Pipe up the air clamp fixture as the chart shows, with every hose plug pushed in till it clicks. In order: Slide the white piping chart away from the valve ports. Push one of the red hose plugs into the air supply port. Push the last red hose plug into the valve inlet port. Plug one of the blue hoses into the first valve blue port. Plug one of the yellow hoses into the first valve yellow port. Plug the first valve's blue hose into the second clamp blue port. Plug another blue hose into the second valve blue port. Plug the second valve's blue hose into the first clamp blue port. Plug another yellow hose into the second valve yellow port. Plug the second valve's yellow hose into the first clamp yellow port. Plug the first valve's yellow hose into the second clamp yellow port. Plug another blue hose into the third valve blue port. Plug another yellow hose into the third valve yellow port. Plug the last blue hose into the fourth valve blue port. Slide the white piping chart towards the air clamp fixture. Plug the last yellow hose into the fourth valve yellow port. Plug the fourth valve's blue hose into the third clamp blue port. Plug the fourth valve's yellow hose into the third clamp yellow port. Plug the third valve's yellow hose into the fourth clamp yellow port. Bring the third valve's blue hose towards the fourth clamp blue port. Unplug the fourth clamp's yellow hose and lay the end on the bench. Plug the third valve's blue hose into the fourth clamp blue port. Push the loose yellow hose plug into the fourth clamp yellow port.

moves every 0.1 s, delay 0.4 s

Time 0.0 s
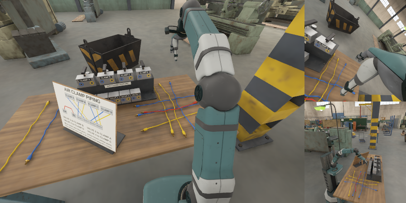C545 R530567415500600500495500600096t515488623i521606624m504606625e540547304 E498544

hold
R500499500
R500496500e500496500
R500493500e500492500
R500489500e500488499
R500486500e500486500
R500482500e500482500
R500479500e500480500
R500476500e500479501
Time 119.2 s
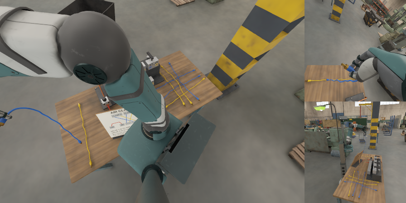C564 R368596279512599492401512511008t513534624i523557625m504556625e480531284 E449563

hold
hold
hold
hold
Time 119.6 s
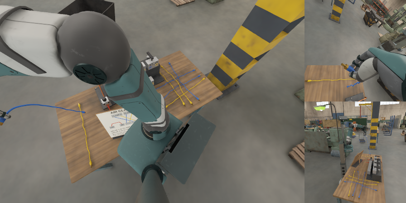C564 R368596280512599492401512511008t513534624i523557625m504556625e480531284 E449563

R500499501497505498500
R499499502494511496500
R497498503491518494500
R496497503489523492500
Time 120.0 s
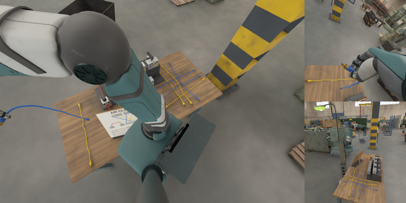C564 R368596280512599492401512511008t513534624i523557625m504556625e480531284 E449563

R497497504488528490500
R497497505488530489500
R498498505489532490500
R499498505490532490500
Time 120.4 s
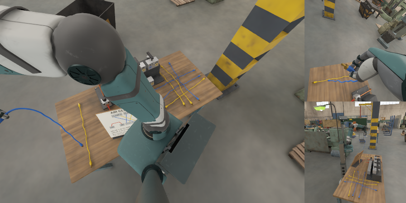C564 R368595279516596477408523531008t513534624i523557625m504556625e476533285 E449563

R500498505491533491500
R501499504492533492500
R503500504493534492500
R504501505493534493500
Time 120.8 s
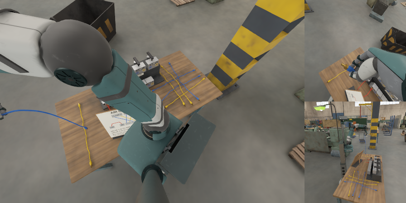C564 R367594280514588454435543562008t513534624i523557625m504556625e470535286 E449563

R505502505494534493500
R506502505495534494500
R508503505496535494500
R509504505497535495500
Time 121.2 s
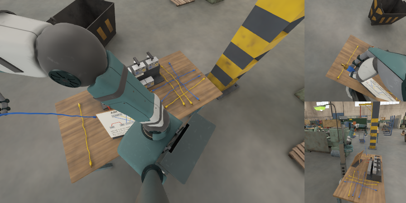C564 R367593281498581441476556579008t513534624i523557625m504556625e468536286 E449563

R511506507497535495500
R513508508498535496500
R516511511498535496500
R519514513499535497500
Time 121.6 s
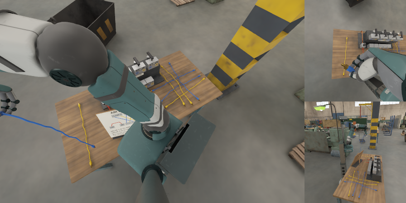C564 R369595283475578443521562576008t513534624i523557625m504556625e469535286 E449563

R522519517499535497500
R523525521499535498500
R521535528500532498500
R519544534500527498500
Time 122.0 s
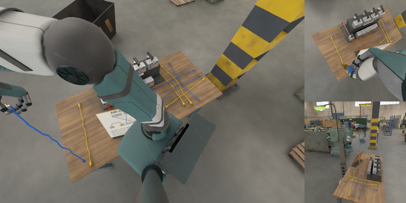C564 R375600289451579463561562550008t513534624i523557625m504556625e474533286 E449563

R515550538500521499500
R512551539500515499500
R513551538500512499500
R515552537500511500500
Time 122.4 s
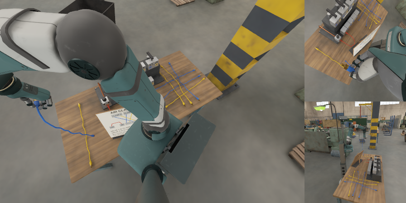C564 R382613301442580484577560522008t513534624i523557625m504556625e477532288 E449563

R518552536500510500500
R521551535500510500500
R524551533500511500500
R527551532500511500500
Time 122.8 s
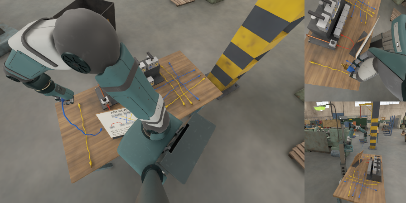C564 R389638319440580496580560505008t513534624i523557625m504556625e472534293 E449563

R529550530500511500500
R531549529500512500500
R533548528500512500500
R534549527500512500500
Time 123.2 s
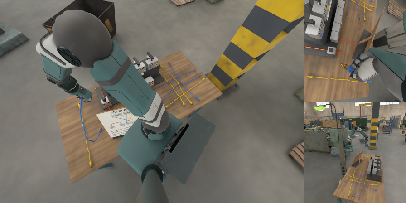C564 R397657331440580504580560494008t513534624i523557625m504556625e466539301 E449563

R535549525500512500500
R536549523501512500500
R538550519501513500500
R540549516500513500500
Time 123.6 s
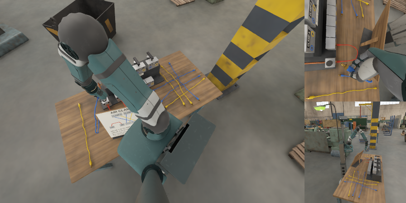C564 R411677344442580514578560480008t513534624i523557625m504556625e460545312 E449563

R542548512500513500500
R543549510500513500500
R544548507500513500500
R543547506500511500500
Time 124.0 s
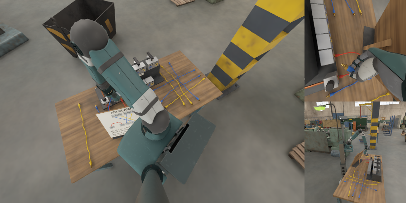C564 R426698353446580525573560467008t513534624i523557625m504556625e456556326 E449563

R539544508500503500500
R532538511499492499500
R518524512498480499500
R503511512497470499500
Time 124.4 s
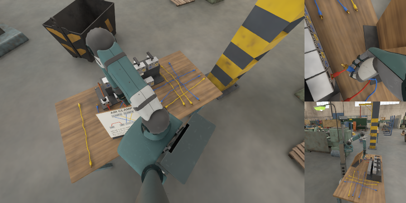C564 R444719357451580534566560454008t513534624i523557625m504556625e456572341 E449563

R496505512497466499500
R495504512497465500500t503516495i498489496m501493498
R495504512496466500500
R495504511496467500500
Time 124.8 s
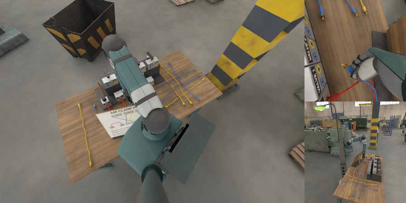C564 R452730361445581518576558471008t513534624i523557625m504556625e461582351 E449563

R495503509497471501500
R495503509498476501500
R495504509498484501500
R495506509499490500500
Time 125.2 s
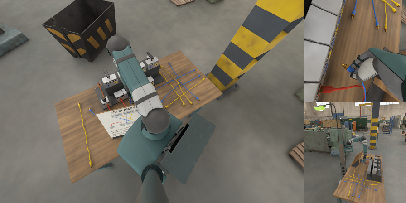C564 R450732365444581486581558507008t513533624i522557625m505555626e464585354 E449563

R497505506
R499502502500499500500
hold
hold
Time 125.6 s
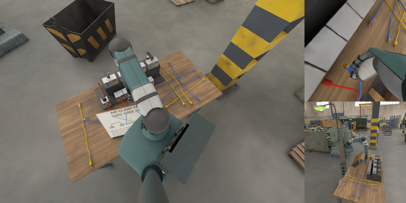C564 R448733368449580469576559526008t514533624i522557625m505555626e464588356 E449563

R496500505498498499500
R493500509495495498500
R494501510
R496500508
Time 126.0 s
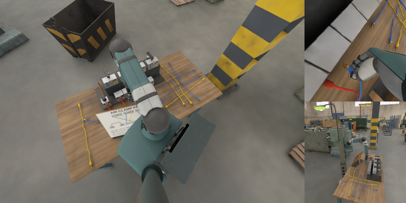C564 R448734369449580468576559527008t514533624i522557625m505555626e464589356 E449563

R497500507
R496500506500500500500
R497500504
Rt504519494i498488496m500492496
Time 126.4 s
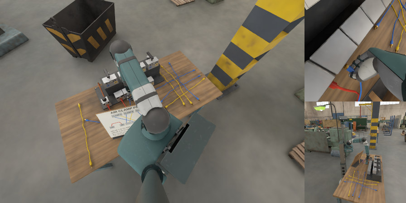C564 R446734372452579463576559527008t514533624i522557625m505555626e464591356 E449563

Rt504521493i498487495
Rt504523492i498485494m500491495
Rt505524491i498484493m500490495
R498500503
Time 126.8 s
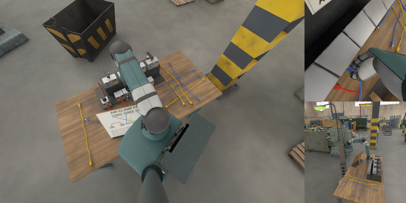C564 R445734373452579462576559527008t513533624i522557625m505555626e464591357 E449563

R497500505t505524491
R497500507
R496499508
R496499508
R495499508
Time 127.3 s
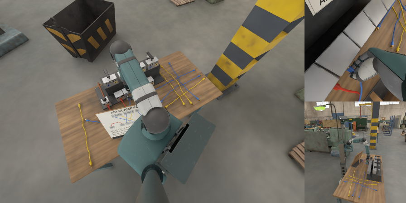C564 R445734374452579462576559527008t512533624i519557625m503555626e463592357 E449563

R494499510
R494499511
R493499512
R493499513
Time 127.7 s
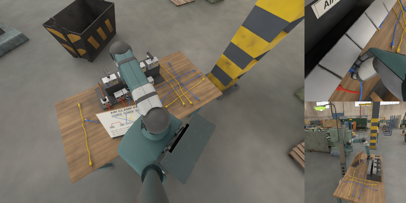C564 R444734375452579462576559527008t511533624i519557625m503555626e463592357 E449563

R492499513
R493499511
hold
R493498510
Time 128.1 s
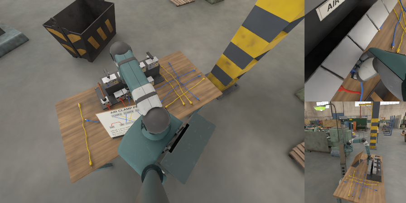C564 R442734377452579462576559527008t508533624i519557625m503556626e463593357 E449563

hold
hold
R496498507
R498499504501500500500
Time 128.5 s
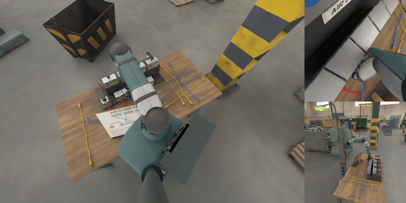C564 R442734378453579461576559527008t508534623i519557625m503557626e462594358 E449563

R499500501500500500500
R501500498
R501500498500500500500
hold
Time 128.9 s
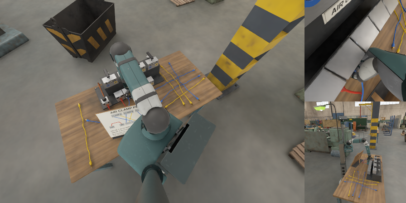C564 R442734377453579462576559527008t508534623i519558625m503557626e463593357 E449563

hold
Rt507521493i501485495m501491496
Rt506510497i501495498m501500498
Rt506497500i501507500m500509499
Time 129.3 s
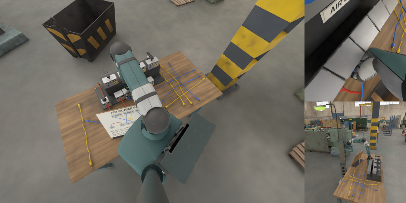C564 R443734376453579461576559527008t510534624i519557625m504556626e463593357 E449563

Rt505492501i500511500m500511500
Rt505491501i501511500m500512500
Rm500506500
Rt500497500i500502500
Rt499500500
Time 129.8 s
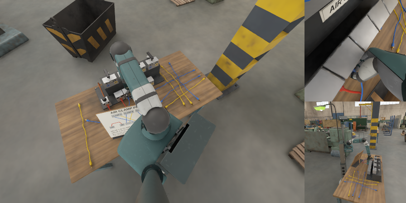C564 R443734376453579461577559527017t514531624i521562625m504563625e463593357 E449563

R503496500500501500500
R510488500500502500500
R519478494500503500500
R528470483500503500500
R536471480498495501500
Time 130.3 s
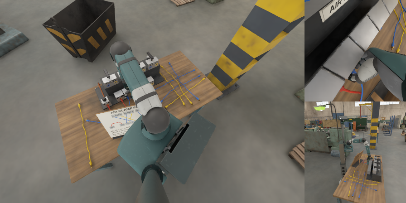C564 R443733376453579462577559526029t515525625i521569626m504569625e464592357 E449563

R542481484495482503500
R544492493492473505500
R542499500491468507500
R540501502492466509500
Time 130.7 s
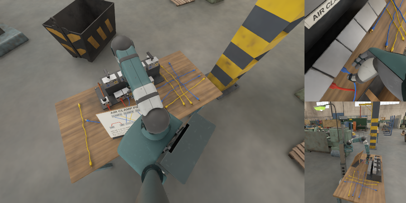C564 R452724372451579463577559524029t515525625i521569626m504569625e471580356 E449563

R538502501493466510500
R537503501493467511500
R536503502493467511500
R535502501493467512500
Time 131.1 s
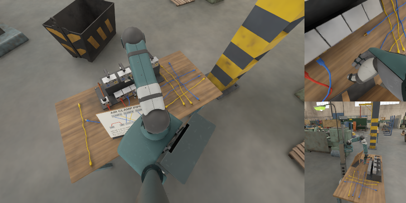C564 R470721369464570438558568544029t515525625i521569626m504569625e484580360 E449563

R534501500494467513500
R534502500495467514500
R534502500495468515500
R534501500496468515500
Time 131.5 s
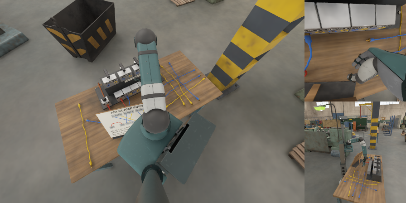C564 R487721369488559420521580556029t515525625i521569626m504569625e496584364 E449563

R534501499496468516500
R534500499497469517500
R534500499497469518500
R534500499498469518500
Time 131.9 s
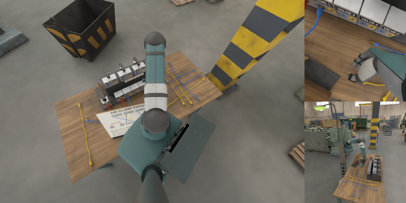C564 R503722369515553417479584550029t515525625i521569626m504569625e506588366 E449563

R534500498499470519500
R535500498499470520500
R535500498500471520500
R536500498501471521500
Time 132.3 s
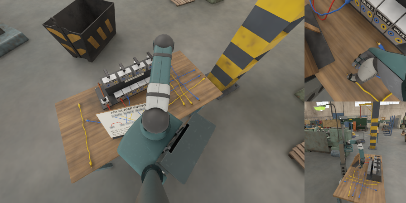C564 R519722370538556426441576527029t515525625i521569626m504569625e516591366 E449563

R536499498502472522500
R537499499503473522500
R537499499504473523500
R538499498505474523500
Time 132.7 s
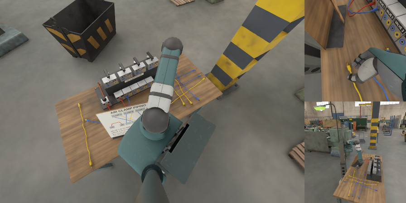C564 R535722369547568444416555496029t515525625i521569626m504569625e527593364 E449563

R538499498506475524500
R538500499508475523500
R538502500509476523500
R532509500508480520500
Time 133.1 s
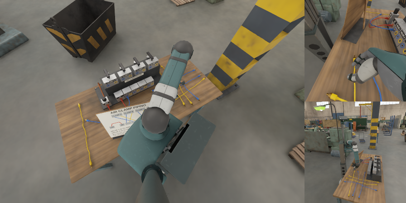C564 R552723369539585465411526463029t515525625i521569626m504569625e540596360 E449563

R523521500507486514500
R513527501505491508500
R504524501502496503500
R499516501
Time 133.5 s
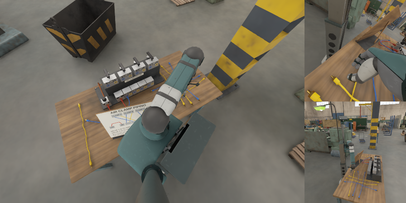C564 R568723369516598485423503436029t515525625i521569626m504569625e552602354 E449563

R498507501
hold
hold
R500500500
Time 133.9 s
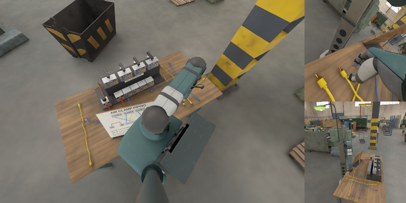C564 R573733369506599492431498428029t515525625i521569626m504569625e554612353 E449563

R501504500500500500500t500497500i500503500m500503500
R502510500
R503517499m500502500
R504521500500501500500
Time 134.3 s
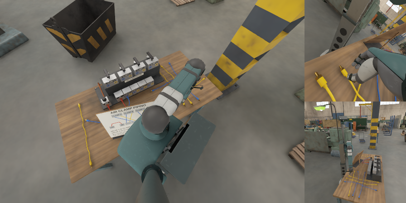C564 R572734370507599492431499428029t515525625i521569626m504569625e554613353 E449563

R503520499
R501517500
R500511500
R500505500
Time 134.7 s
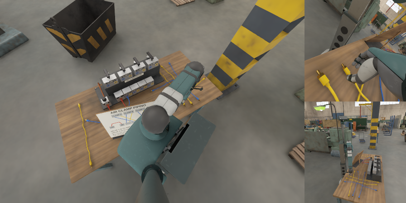C564 R574740370506599491430498428034t515522625i521571626m504571625e555620353 E449563

hold
hold
Rt501506500i500494500m500496500
hold
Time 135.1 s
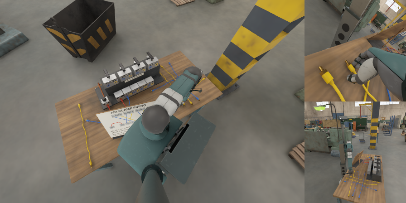C564 R574745370506599492430498429034t515522625i521572626m504571625e555625352 E449563

Rt501506500i500494500m500495500
Rt500506500i500494500m500496501
Rt500506500i500494500m500496501
Rt500506499i500494499m500495500
Rt500506500i500494500m500495500
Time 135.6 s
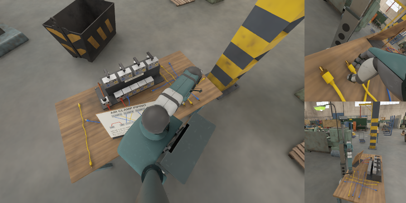C564 R574745370506599492430499429027t515525625i521567626m504568625e555625352 E449563

Rt500501500i500499500m500495500
Rm500496501
Rm500495500
Rm500495500
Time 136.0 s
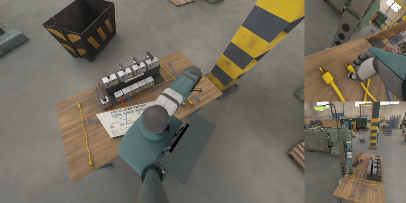C564 R574745370506599492430498429017t515530625i521561626m504563625e555625352 E449563

Rm500495500
Rm500495500
Rm500496500
Rt501511497i500492497m500500499
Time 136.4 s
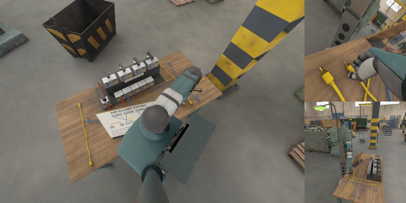C564 R574745370506599492430498429014t515530625i521562626m504557625e555625352 E449563

Rt502520493i499487495m500498498
Rt503527490i499483494m500496497
Rt503525491m500494497
R499496500
